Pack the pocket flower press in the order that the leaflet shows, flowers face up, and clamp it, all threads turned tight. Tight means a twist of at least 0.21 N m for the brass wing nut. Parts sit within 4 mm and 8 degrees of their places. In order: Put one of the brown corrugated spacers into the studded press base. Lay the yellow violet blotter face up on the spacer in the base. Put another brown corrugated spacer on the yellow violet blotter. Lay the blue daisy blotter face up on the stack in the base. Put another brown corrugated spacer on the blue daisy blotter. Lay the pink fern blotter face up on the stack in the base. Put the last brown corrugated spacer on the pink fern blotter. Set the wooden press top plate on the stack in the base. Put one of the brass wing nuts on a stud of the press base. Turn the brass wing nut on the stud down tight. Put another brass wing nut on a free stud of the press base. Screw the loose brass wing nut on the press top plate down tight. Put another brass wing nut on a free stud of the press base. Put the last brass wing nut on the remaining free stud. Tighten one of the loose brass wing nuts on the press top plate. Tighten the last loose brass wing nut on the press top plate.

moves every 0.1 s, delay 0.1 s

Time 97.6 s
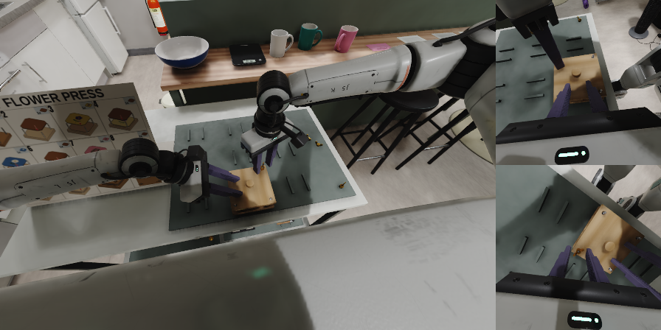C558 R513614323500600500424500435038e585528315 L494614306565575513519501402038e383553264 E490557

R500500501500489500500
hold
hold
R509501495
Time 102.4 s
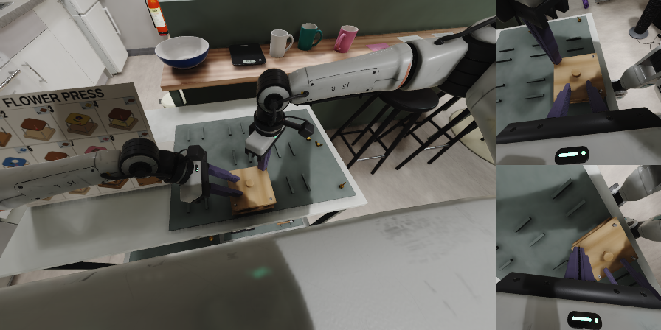C558 R512613323500600499440499420002e585527315 L494614306565575513519501402038e383553264 E490557

R500501501500554500500e500498500
R500501501500555500500
R500501501500555500500
R500501501500555500500
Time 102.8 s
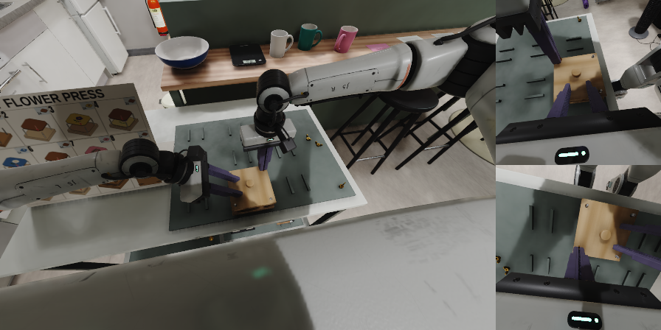C558 R513613323500600500401500488002e585527315 L494614306565575513519501402038e383553264 E490557

R500501501500555500500e500499500
R500501501500556500500
R500501501500556500500
R500501501500555500500
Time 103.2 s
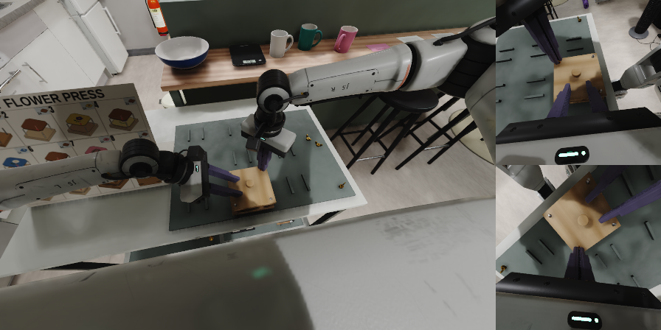C558 R513613323500600500425500566002e585527315 L494614306565575513519501402038e383553264 E490557

R499501501500555500500e500497500
R499501501500555500500
R499501501500555500500
R499501501500552500500
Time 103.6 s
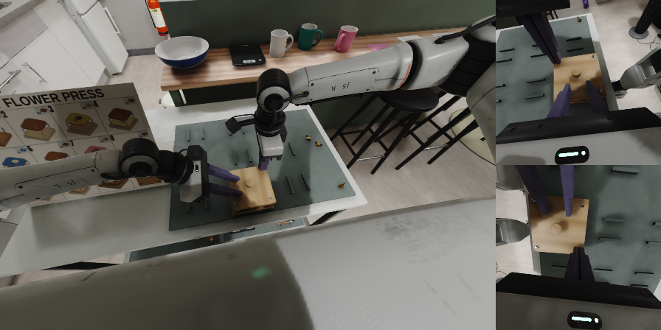C558 R513613323500600500498500600002e585527315 L494614306565575513519501402038e383553264 E490557

R499501501500532500500
R499501502500511500500
R499501502500502500500
hold
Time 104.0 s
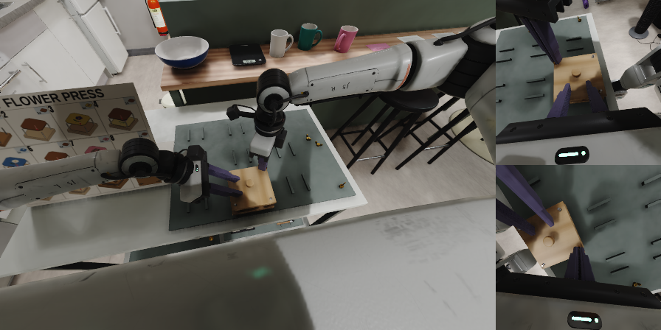C558 R513613323500600499537501593002e585527315 L494614306565575513519501402038e383553264 E490557

R499501501500503500500
R499501501500517500500
R499501501500532500500
R499501502500539500500e500497500
